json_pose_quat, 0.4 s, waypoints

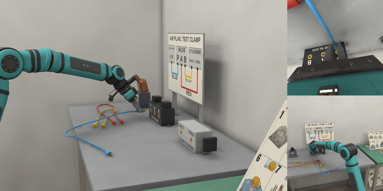R 919 132 54, 54 -15 -83, 27 96 -1, 15. Camera 49 -1340 461, 51 84 -19, 85 -52 -2
{"arm": {"position": [0.919, 0.132, 0.054], "rotation": [0.288, 0.129, 0.948, -0.042], "gripper": 0.015}}

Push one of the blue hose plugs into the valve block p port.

{"arm": {"position": [0.944, 0.125, 0.055], "rotation": [0.290, 0.129, 0.947, -0.043], "gripper": 0.000}}
